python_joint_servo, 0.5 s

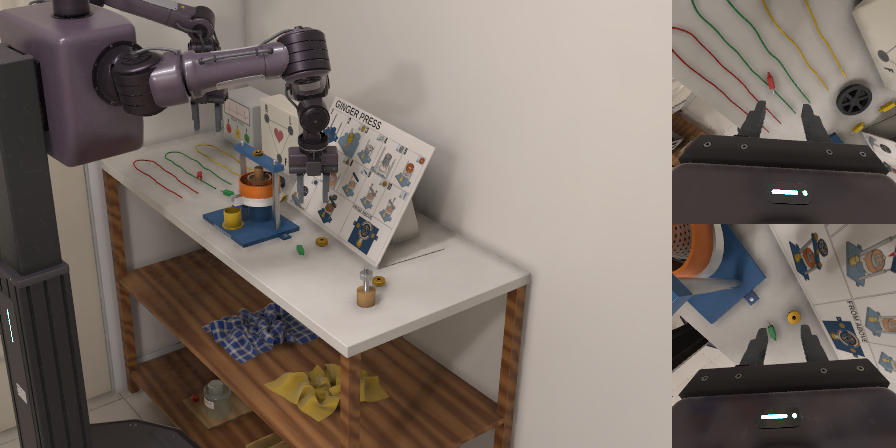R joints 102 36 -125 95 -57 7 -86, 510 -184 123, 4 7 -100, 81 -59 -1, 44. L joints 104 43 -124 81 -67 13 -13, 547 309 151, 0 0 -100, 64 -77 0, 48. Torso joints 816. Base. Camera -760 -1754 1040, 58 68 -44, 76 -65 0
right.servo_j([1.786, 0.635, -2.183, 1.658, -0.993, 0.131, -1.497])
right.gripper.move(0.044)
left.servo_j([1.807, 0.754, -2.168, 1.414, -1.165, 0.234, -0.226])
left.gripper.move(0.048)
torso.move(0.816)
base.move(0.000, 0.000, 0.000)

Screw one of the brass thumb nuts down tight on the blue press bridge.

right.servo_j([1.622, 0.521, -2.219, 1.426, -0.952, 0.131, -1.472])
left.servo_j([1.805, 0.756, -2.169, 1.417, -1.162, 0.232, -0.224])
torso.move(0.818)
